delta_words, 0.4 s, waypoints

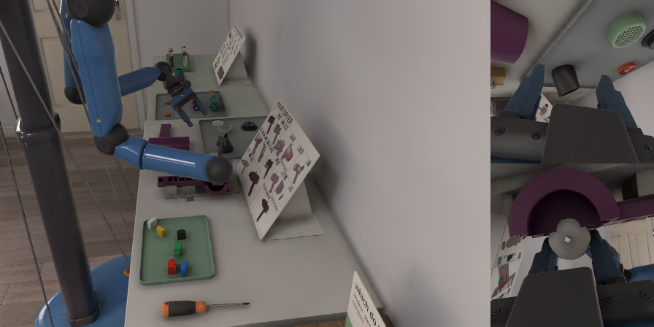R -93 729 1250, -11 50 86, -99 0 -13, 42. L -187 702 1616, 58 80 -17, 70 -37 62, 67. Base. Camera 802, 0 49 87, 100 -1 0

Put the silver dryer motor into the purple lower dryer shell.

R down 6 close 10 L left 1 down 1 near 1 B500500500
